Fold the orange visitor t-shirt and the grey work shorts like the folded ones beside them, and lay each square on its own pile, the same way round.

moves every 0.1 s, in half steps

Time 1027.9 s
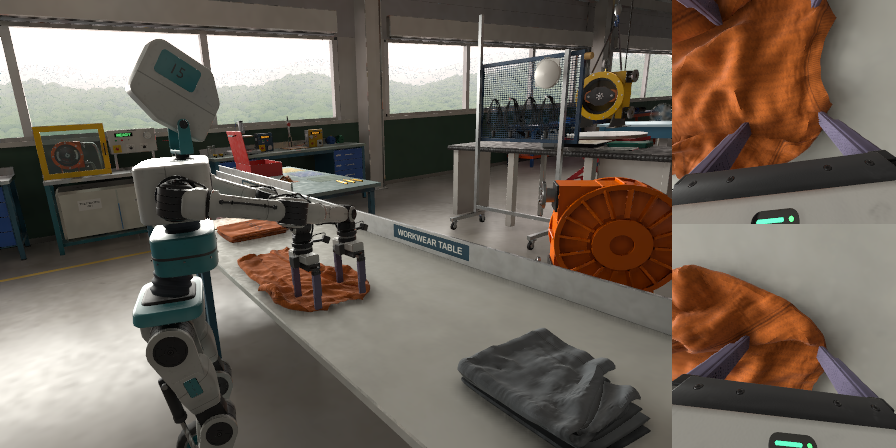C514 R502648604502600497554496416126e462562544 L465648580502600497554496416126e427572648

hold
R500502498 L502504499498500500497
R500494498498500500497 L502496499498500500496
R502482499498500500496 L502484499
R500466498 L500466500
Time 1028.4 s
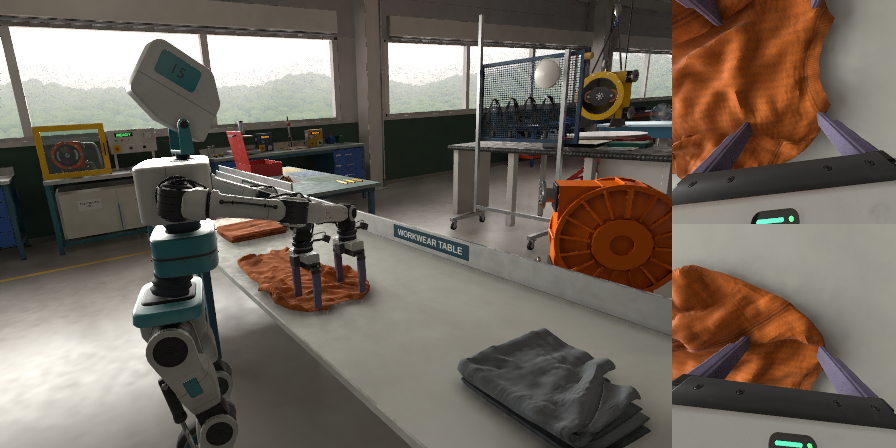C514 R502646604502600497554496416126e462561544 L465647580502600496554496416122e428571648

R498450500 L498450500500500500495
R500442500500502500500 L498442500500502500500
R500444498500506498500 L498442500500504500486
R500446490503514497500 L491446504500512500500
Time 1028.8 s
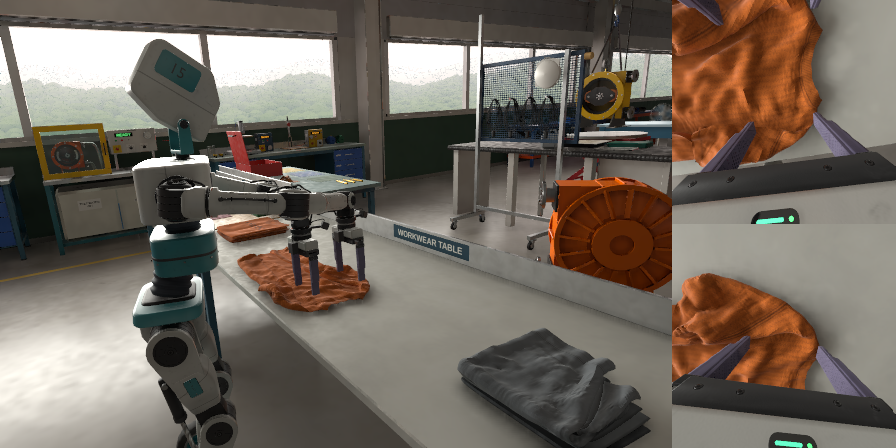C514 R502634603503600496552495415122e464555541 L465635580502600496552495415103e429566650

R503450480505520495467 L480450506502522500486
R506454464505524495500 L471452508504524501500
R509456453504524493473 L460456511504524501486e503472521
R512460441504524493500 L449460517502524500500
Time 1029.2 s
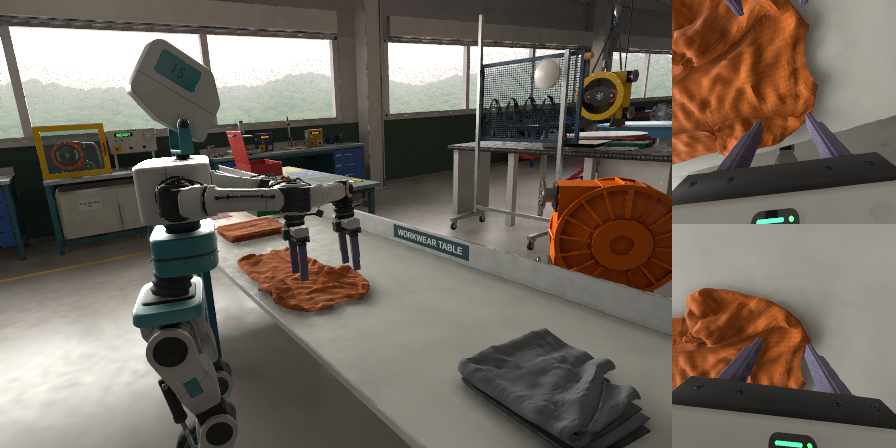C514 R503624596508600499537496407074e465549530 L458624582502600497537497407075e430561654

R513464435506524493489 L442464519501524502489
R514470431505522495500 L440472519503522503500
R513476435503518497497 L445478516504518501496
R509486451502514499500 L458486513502512500500
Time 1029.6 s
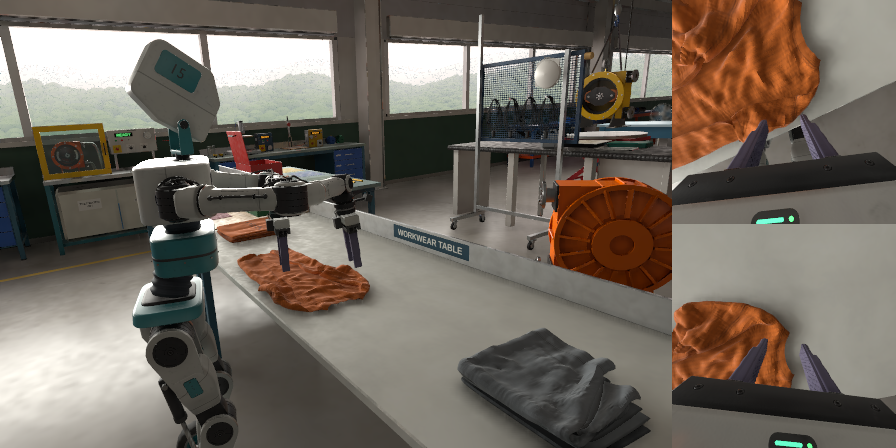C514 R506617582513599501521499402060e464546514 L446618586502600499521499402060e429558660

R507494471500508498500 L473492508500508502500
R503498486500504498500 L486498505
hold
hold
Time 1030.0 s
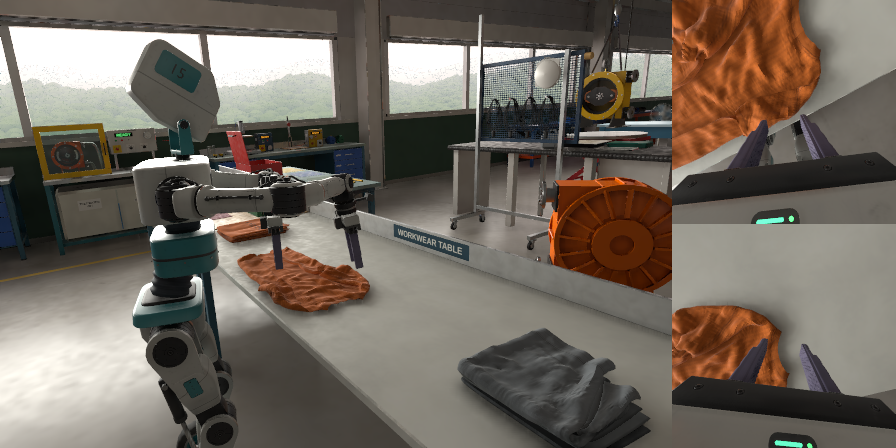C514 R507616578514599502517499401060e463545510 L442617587501600499518498402060e429558662

hold
B500500504
B500500516
B500500532
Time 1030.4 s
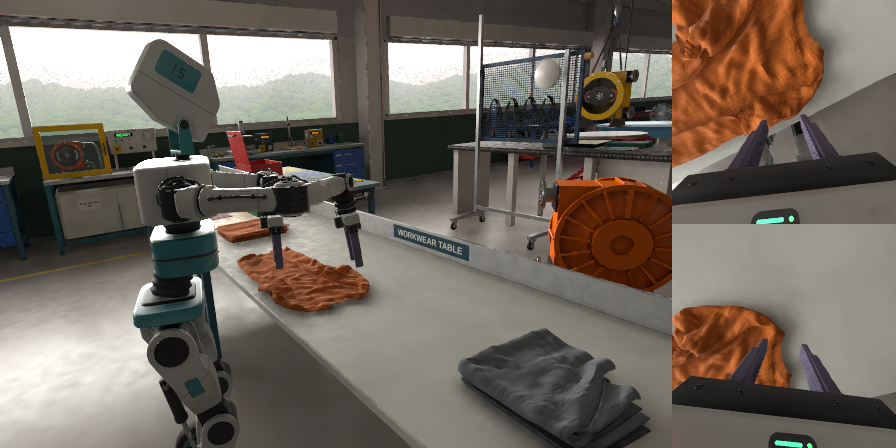C514 R507616582514599502520499402060e465545512 L442617589501600499521499402060e427558663

R501500504 B500500547
B500500558
R499500504 L500500502 B500500565
B500500567
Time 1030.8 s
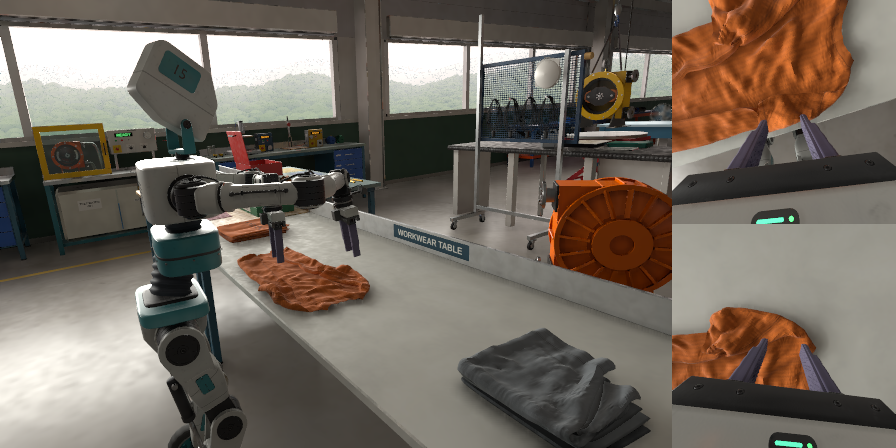C514 R505616610513599504537499407060e475545531 L439617605501600499538498408060e413558673

B500500564
B500500556
R500500498 B500500545
B500500531
